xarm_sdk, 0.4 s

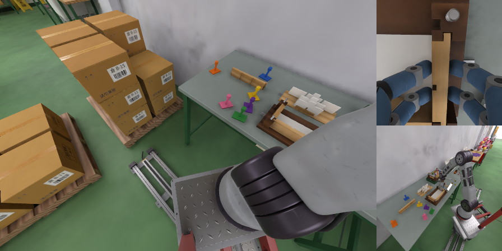R 382 -456 60, 0 -2 -100, -81 -59 1, 14, tips 19 -14 147, 18 17 147, -18 15 147, -18 -15 147. Base. Camera 292 175 520, 54 -12 -83, -21 -98 0
arm.set_servo_cartesian([381.8, -455.5, 60.1, 179.4, -0.6, -53.9])
arm.set_gripper_position(98)
arm.move_thumb(18.5, -13.7, 146.7)
arm.move_index(18.4, 16.8, 146.8)
arm.move_middle(-18.4, 15.2, 147.0)
arm.move_ring(-18.4, -15.4, 146.5)
base.move(0.0, 0.0, 0.0)

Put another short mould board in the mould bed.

arm.set_servo_cartesian([381.9, -455.3, 60.8, 179.4, -0.6, -53.9])
arm.set_gripper_position(156)
arm.move_thumb(18.5, -20.2, 146.7)
arm.move_index(18.4, 23.0, 146.8)
arm.move_middle(-18.4, 21.4, 147.0)
arm.move_ring(-18.4, -21.3, 146.5)
base.move(-0.2, -0.1, 0.0)
